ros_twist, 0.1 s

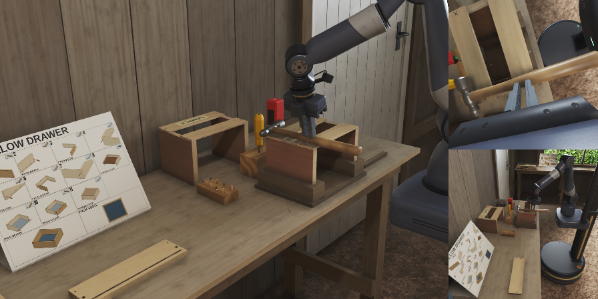R 422 146 203, 3 -28 -96, -100 1 -4, 12. Base. Camera -401 1343 714, 65 -67 -36, -73 -68 -3

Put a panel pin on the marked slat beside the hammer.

twist: {linear: {x: 0.001, y: 0.000, z: 0.027}, angular: {x: 0.00, y: 0.00, z: 0.00}}
gripper: {position: 0.017}
cmd_vel: {linear: {x: 0.000, y: 0.000}, angular: {z: 0.00}}
